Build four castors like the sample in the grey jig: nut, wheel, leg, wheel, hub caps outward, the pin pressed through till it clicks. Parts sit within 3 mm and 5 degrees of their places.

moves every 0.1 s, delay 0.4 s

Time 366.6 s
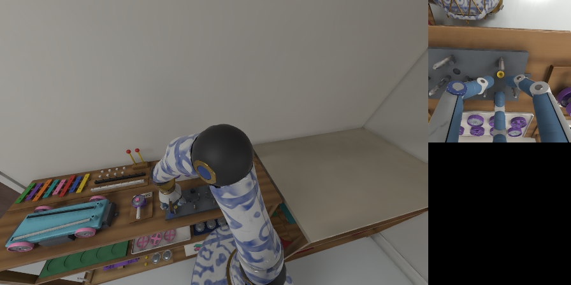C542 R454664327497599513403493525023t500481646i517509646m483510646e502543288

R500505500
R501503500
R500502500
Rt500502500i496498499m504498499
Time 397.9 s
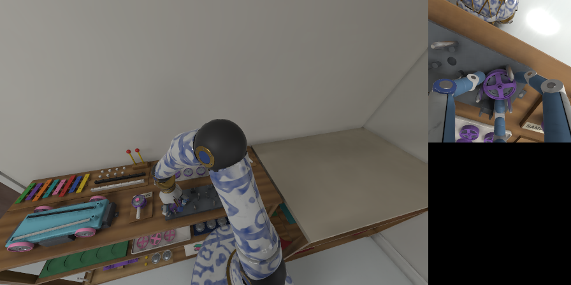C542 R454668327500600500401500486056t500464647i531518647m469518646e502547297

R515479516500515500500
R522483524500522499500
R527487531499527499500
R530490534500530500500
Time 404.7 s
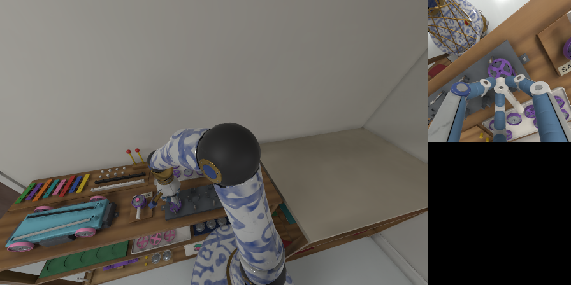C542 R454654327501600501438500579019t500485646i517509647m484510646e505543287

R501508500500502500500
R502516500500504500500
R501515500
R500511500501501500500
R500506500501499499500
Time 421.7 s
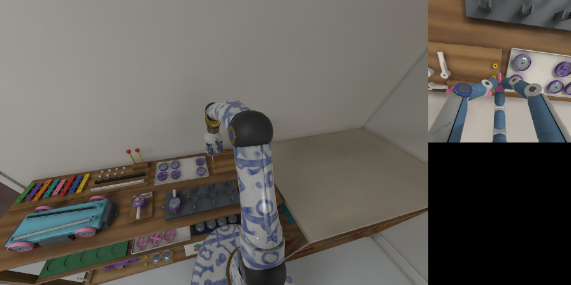C542 R497641384499600501402499519011t500488646i510506647m485508646e519550311

R469499458
R469500458
R470500459
R470501458499500500500
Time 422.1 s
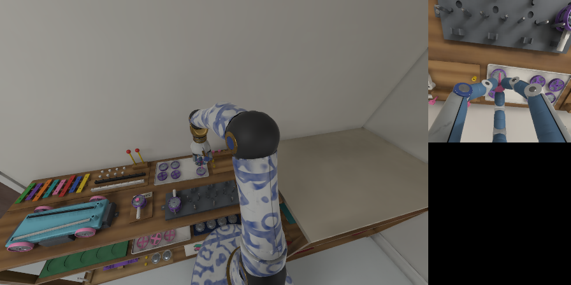C542 R483639365500600501402500518011t500488646i510506647m485509646e516544299

R470503458
R473505463t500511495i485492491m515492492
R477506470t500510495i486493492m513493493
R484507478t500508496i488494493m512494494
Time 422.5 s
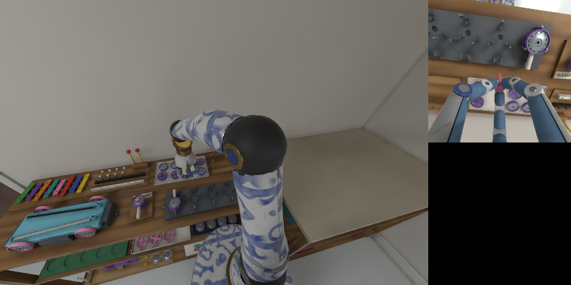C542 R470639349500600501402500518011t500488646i510506647m485509646e515541290

R490507486
R495504494
hold
hold
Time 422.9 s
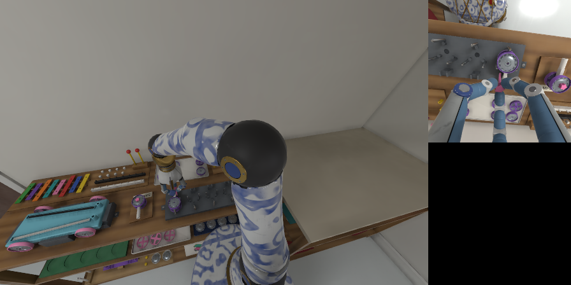C542 R456641330500600501402500519011t500488646i510506647m485509646e512540285

hold
hold
R500500500
R501502500500500499500
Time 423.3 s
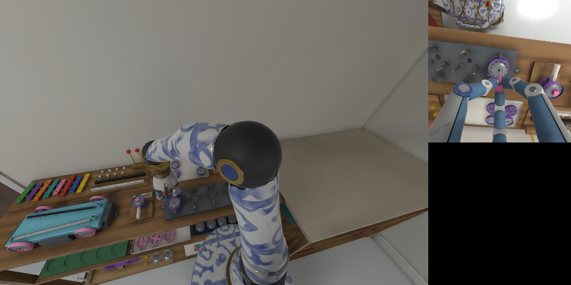C542 R454643326500600500402499518012t500487646i510506647m485509646e511540285

R502504500
R502505500
R502505500
R501506500
R500506500
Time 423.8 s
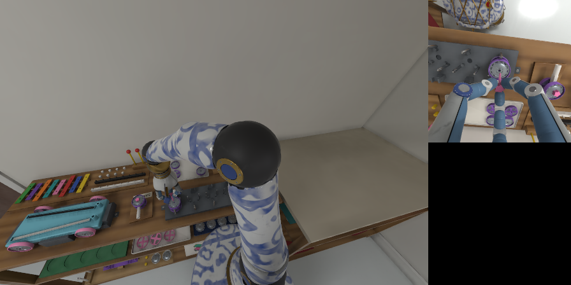C542 R454644327500600500402500518012t500487646i510506647m485509646e511540285

R500505500
R500505500
R500505499
R500505500
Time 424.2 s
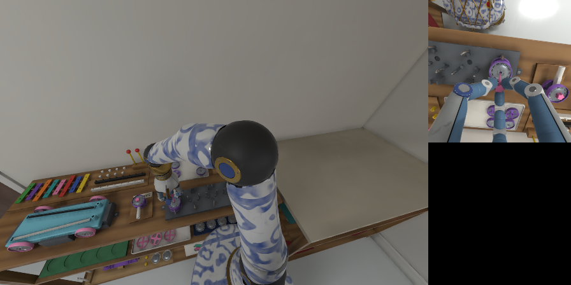C542 R454646327500600500402500518012t500487646i510506647m485509646e510541286

R500505500
R500506500
R500506500
R500505500
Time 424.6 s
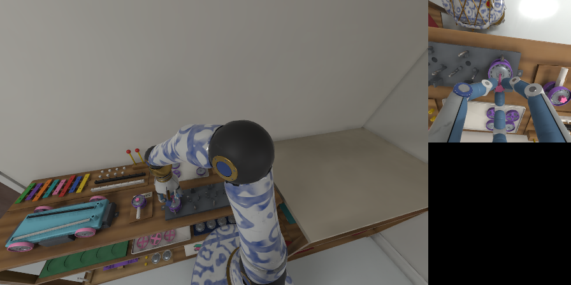C542 R454649326500600500402500518012t500487646i510506647m485509646e509541287

R500505499
R500506499t500509496i487494493m513493493
R500507500t500510495i485493492m514492492
R500507500t500512494i484492491m516491491
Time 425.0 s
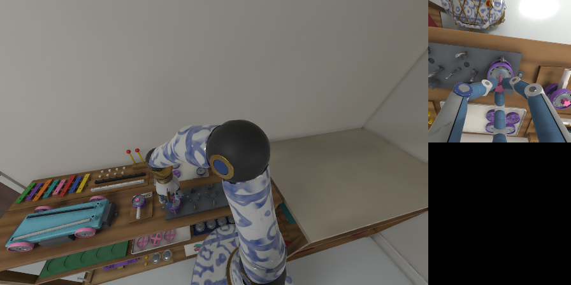C542 R454652326500600500402500518012t500487646i510506647m485509646e508542288

R500507499i483491490m517491490
R500508499m516491491
R500509500
R500510499
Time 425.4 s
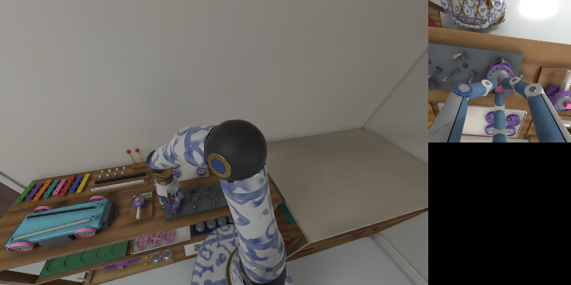C542 R454654326500600500402500518011t500488646i510506647m485508646e507542289

R500511499
hold
hold
hold
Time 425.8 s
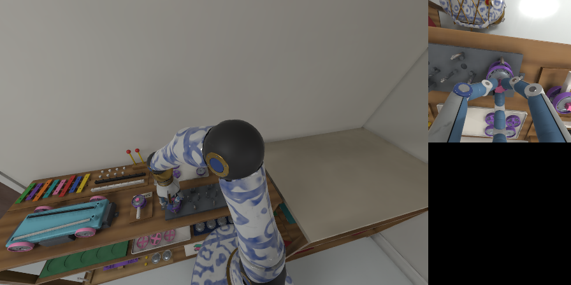C542 R454655326500600500402500518011t500488646i510506646m486508645e507543290

R500503500t500507497i490495495m510494495
R500502500t500501499i498499499m502499499
Rt500499500i501500500m499500500
Rt500499500i501501500m499501500
Rt500498500i501501500m499501500
R501500500t500497500i502501500m499501500
R501497500t500492500i508505500m494503500
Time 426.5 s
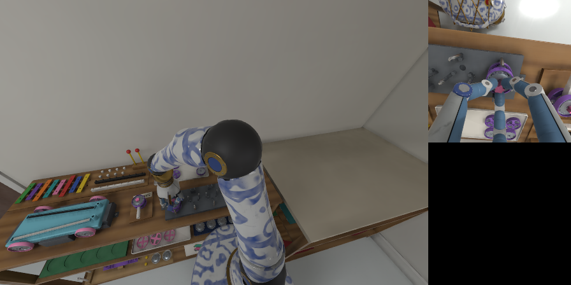C542 R454657326500600500402500518012t500487646i511506647m485509646e506543291

R500493500m494503500
R499488501m496502501
R499484502m500500501
R500489501m502499501
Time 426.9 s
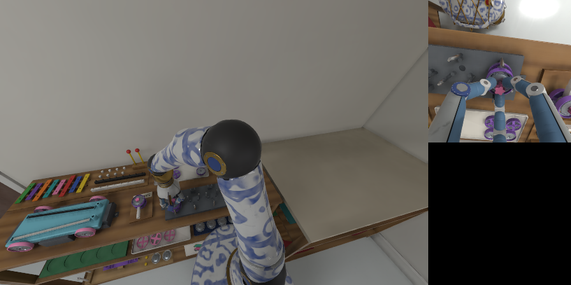C542 R454657326500600500402500518017t500485646i513507647m483510646e506543291

hold
hold
hold
Rt500504501i495497500m505497500
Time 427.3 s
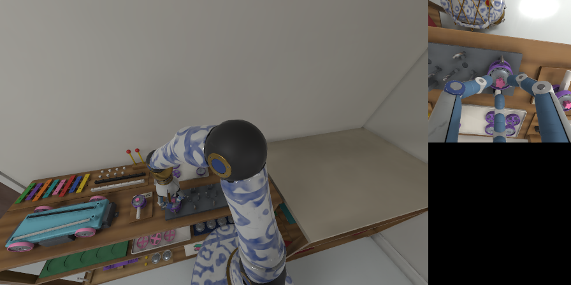C542 R454652326500600500402500518031t500478646i520511647m478513647e508542289

hold
Rt500505500i495497500m505497500
Rt500506500i495497500m505497500
Rt500506500i495497500m505497500
Rt500506500i495497500m506497500
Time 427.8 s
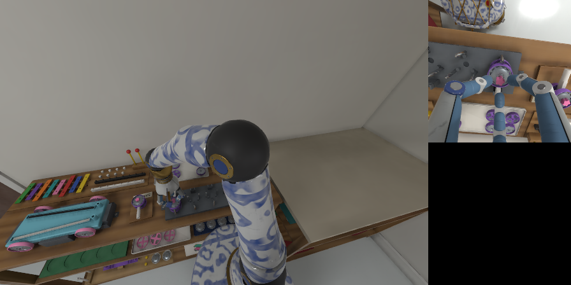C542 R454651327500600500402500518028t500479647i519511647m481511647e508542288

Rt500506499i495497499m506497499
Rt500506499i495497499m506497499
Rt500505500i495497500m505497500
Rt500504500i496498500m504497500
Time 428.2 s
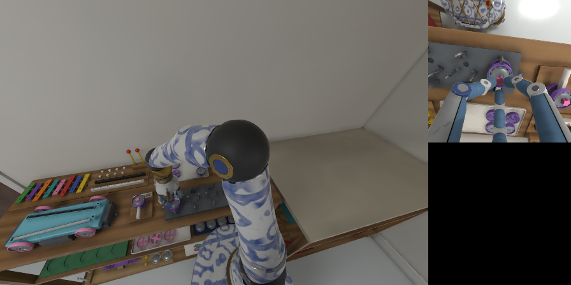C542 R454651327500600500402500518013t500486647i513507647m487507647e508542289

R500502500t500501499i498499499m502498499
R501505500t500505497i494496496m507496496
R501507500m507496496
R501507500i494497497
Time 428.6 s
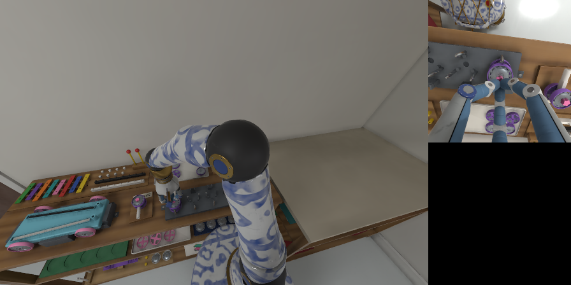C542 R454651327500600500402500518001t500492647i508504647m493504647e508542289

R501508500
R501511500
R500512500
R500512499
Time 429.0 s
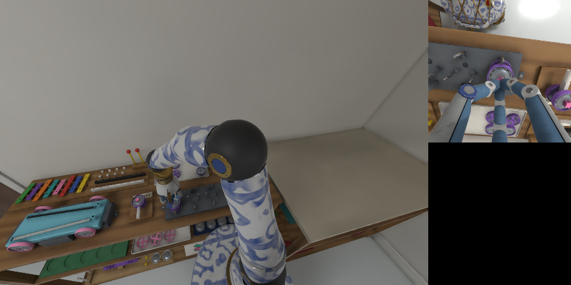C542 R454653327500600500402500518000t500493647i507504647m494504647e508542289

R501510499t500505498m505497497
R501508500m505498498
Rt500505498
Rt500508496i491495496m509496496
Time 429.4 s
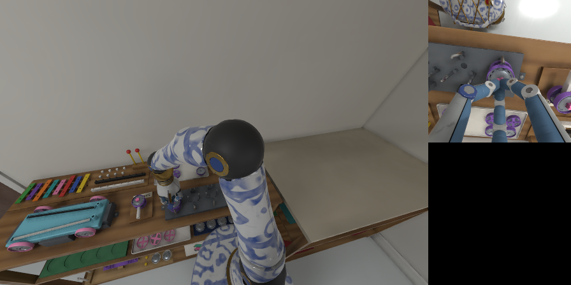C542 R454656327500600500402500518000t500493647i507503647m494503647e507543291

Rt500516491i482490488m518490488
R501504500t500513493i484492490m515491490
R501496500t500500497i497500496m502499496
R502491501t500485499i512508500m487508500
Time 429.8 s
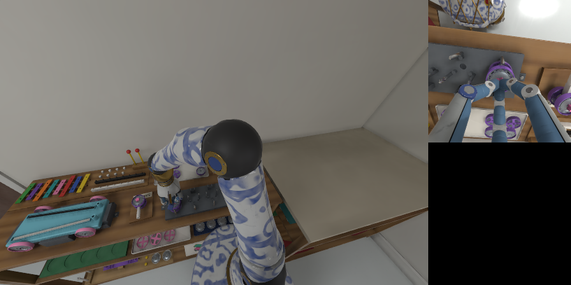C542 R454656327500600500402500518000t500492647i507503646m495503646e506543291

R504490505t500480500i517511501m482511501
R508493510500499500500
R512495517500498500500
R516496523500497500500i504502500m496502500
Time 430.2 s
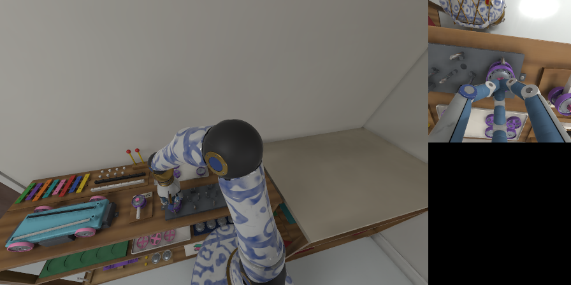C542 R454656327500600500402500518000t500492646i506503646m494503646e507543290

R520497528500497500500
R524498533500497500500
R527499537500496500500
R528500539500496500500
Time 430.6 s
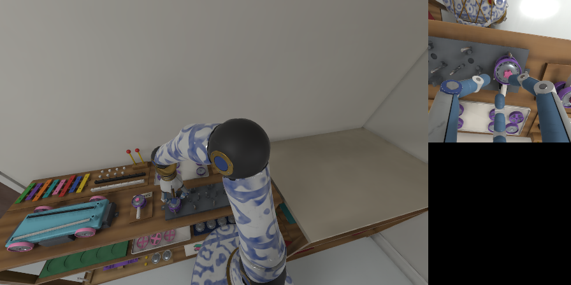C542 R458652331500600500401500517036t500473646i522513647m478513647e509542290

R529500539501496500500
R529502538501496500500
R528503538501496500500
R528505539501496500500
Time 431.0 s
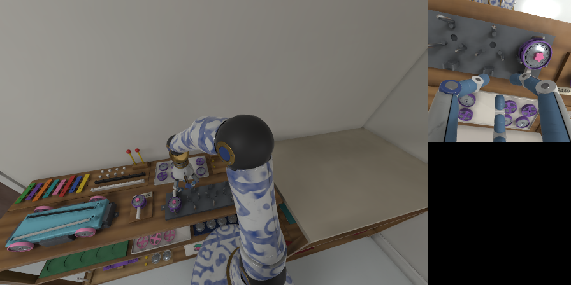C542 R468651345500600500401500511039t500473646i524514646m476514647e512543295

R528506539500496500500
R528508538500496500500
R528511538501496500500
R525513534501497500500
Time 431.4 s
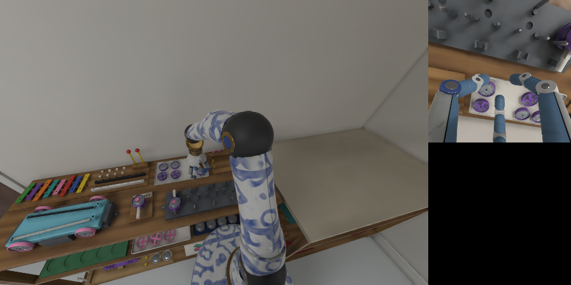C542 R481652363500600500400500505039t500473646i524514646m476514647e515546303

R521516529501497500500
R515517520
R509516511501499500500
R503510505
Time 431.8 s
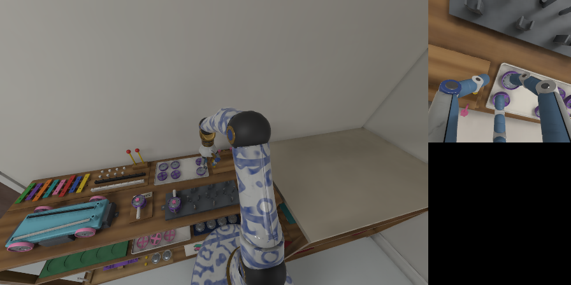C542 R494656380500600499400500498039t500473646i524514646m476514647e519553315

hold
R500500500
hold
hold
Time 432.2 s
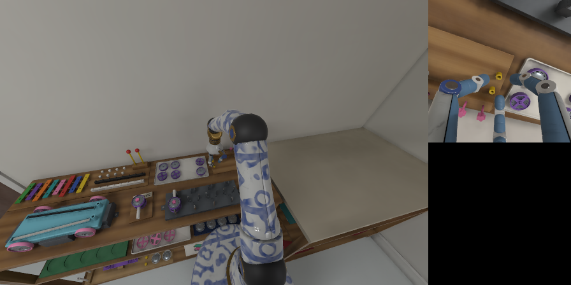C542 R501663389500600499400500495039t500473646i524514646m476514647e521559323

R499508500t500504500i496498500m504498500
R499516499
R499516500t500504500i496498500m504497500
R500513500t500504500i496498500m504497500
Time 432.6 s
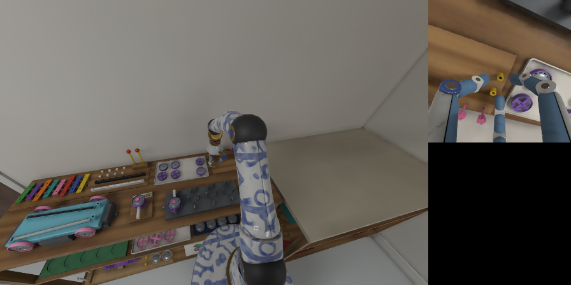C542 R501664390500600500400500495039t500473646i524514646m476514647e521559323

R500509500t500504500i496498500m504497500
R500506499t500504500i496498500m504498500
Rt500504500i496497500m505498500
Rt500504500i496497500m505498500
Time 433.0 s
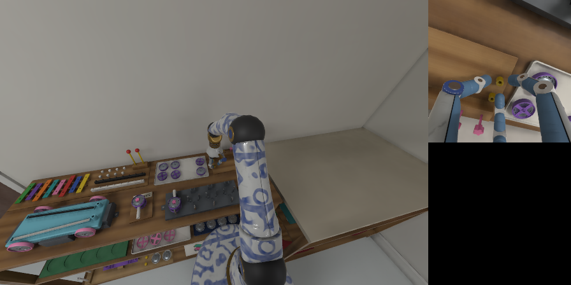C542 R501669390500600500400500495031t500476646i520512646m480512647e521561325

Rt500504500i496497500m505497500
Rt500504500i496498500m505497500
Rt500504500i496498500m505497500
Rt500502500i498499500m501499500
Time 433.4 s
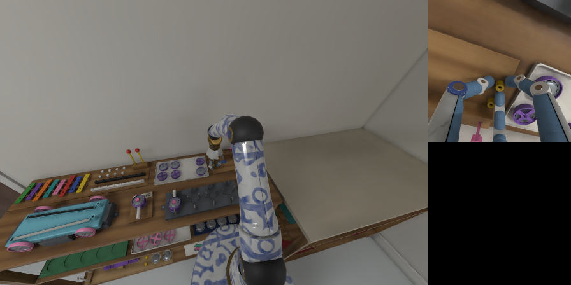C542 R501672389500600500400500495022t500481646i516510646m484509647e521563326

Rt500502498i495497497m505497497
hold
R500497500t500503498
R500493499t500503499i496499498m504498498
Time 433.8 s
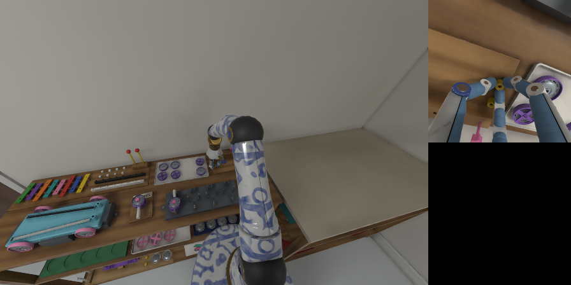C542 R501672389500600500400500495012t500486647i512507647m489507647e521563326

R498488497500501501500
R497484493
R494480485500502500500
R490479476500504499500e492481477
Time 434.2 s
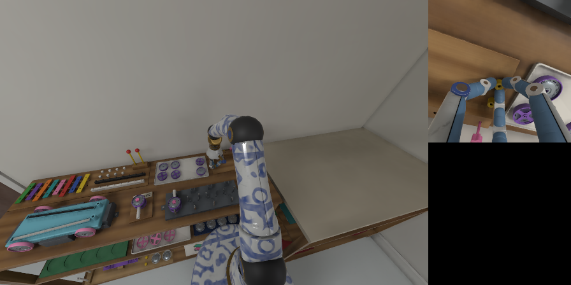C542 R501672389500600500400500495010t500485646i512506646m490506647e521562326

R486480467500506499500
R483483460499507500500
R482486456499507500500i497497498
R481489455499508500500
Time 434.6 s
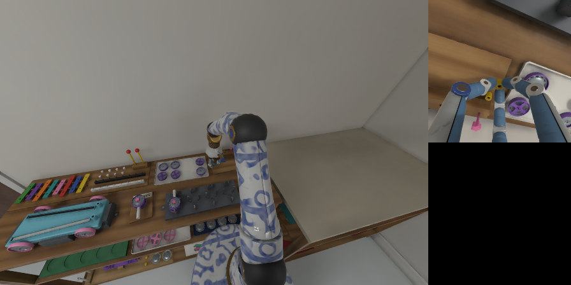C542 R499665386500600500400500497010t500486646i512507646m490506647e521558321

R481492455499508500500
R480495454499508499500
R481497454499508499500
R481499455499507500500
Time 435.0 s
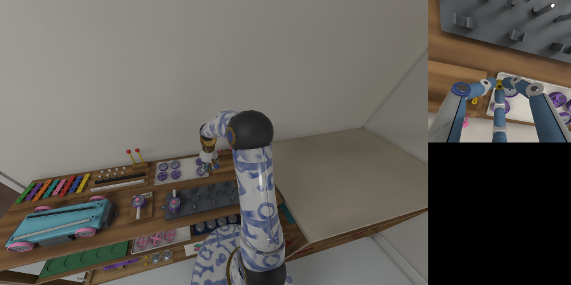C542 R492657369500600501400500507010t500486646i512506646m490506647e518548307

R483501459499507500500
R486503465499506500500
R489504475499504500500
R493505485499503500500
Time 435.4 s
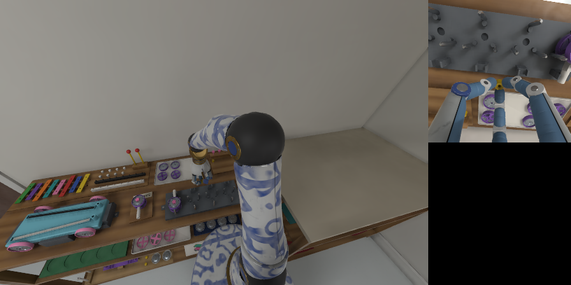C542 R484655351500600501402500518010t500486646i512506646m490506647e516542294

R497504493
hold
hold
hold
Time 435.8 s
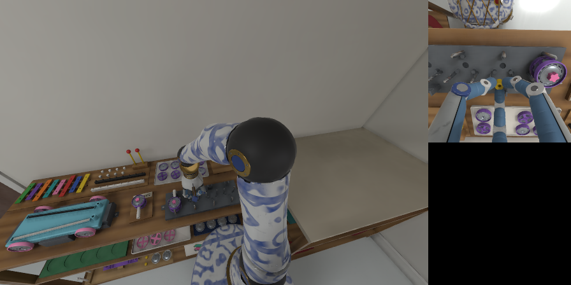C542 R476656334500600501404500529010t500486646i512506646m490506647e516540286

R500510500
R500520500
R500523500
R500521499
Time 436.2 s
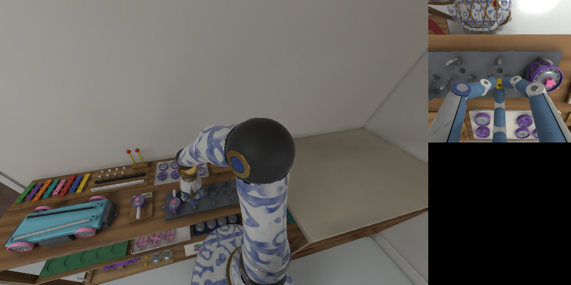C542 R476657332500600500405500530010t500486646i512506646m490506647e515540286

R500516500m503497498
R500511500
R501507500
R500504500
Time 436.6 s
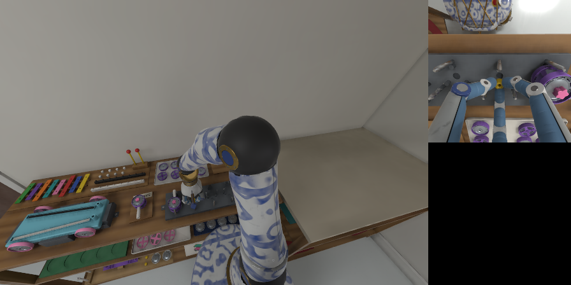C542 R476664331500600500405500530010t500486646i512506646m490506647e513541291

R500502500
hold
hold
Ri498498499m502499499
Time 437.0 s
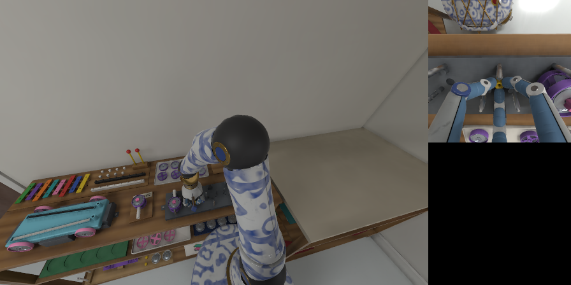C542 R476670332500600500405500530010t500485646i512506646m490505646e510543295

R500501500t500501500i499499500m501500500
Rt500499500i501500500m499500500
Rt500499500i501501500m499500500
R500499500t500498500i502501500m498501500
R500498500t500497500i502501500m498501500
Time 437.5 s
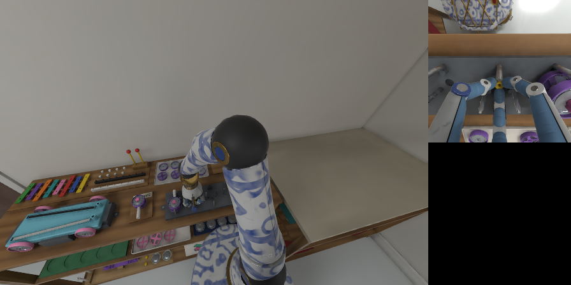C542 R476670332500600500405500530010t500485646i512506646m490506647e510544295

R500494500t500494500i505503500m494504500
R500488500t500490500i509506500m489507500
R500481500t500486500i513508500m485509500
R499476501t500483500i515509500m484510500
